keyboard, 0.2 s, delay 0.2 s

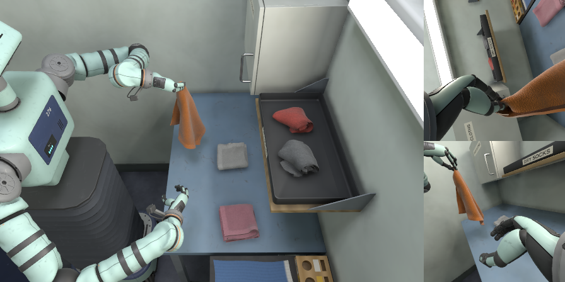R -162 870 485, -52 50 69, 80 0 60, 40, tips 13 13 104, 18 65 105, 3 66 105. L -127 654 792, 52 56 65, -83 14 54, 0, tips 16 -32 105, 18 -44 106, 3 -41 104. Base. Camera 1072, -2 77 63, 100 2 0

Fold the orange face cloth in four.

R> a2 r2 w4 i1 e2 L> d1 s3 k3 q4 j1
